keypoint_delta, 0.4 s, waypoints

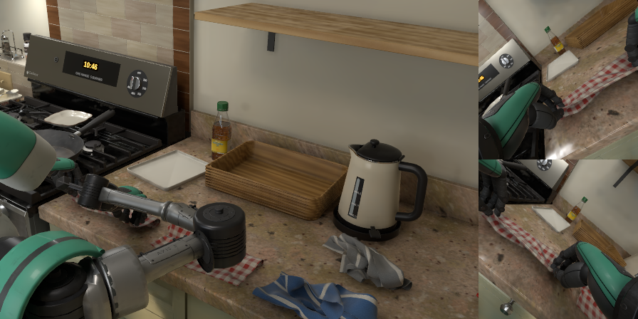R -254 690 1107, 4 96 26, 38 -26 89, 0, tips 16 48 121, 25 55 126, 3 52 124, -13 48 121, -28 50 109. L -421 683 1222, 22 96 17, -58 27 -77, 0, tips 17 -47 121, 23 -59 126, 4 -53 124, -12 -51 122, -28 -53 110. Base. Camera 1638, 2 42 91, 100 -4 0

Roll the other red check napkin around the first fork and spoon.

R497504492498500500498500500t503520490i495482492m501494497r500500500l500501500 L495504493498500498498500498t501480490i497518493m500505497r500500500l500500500 B500500500
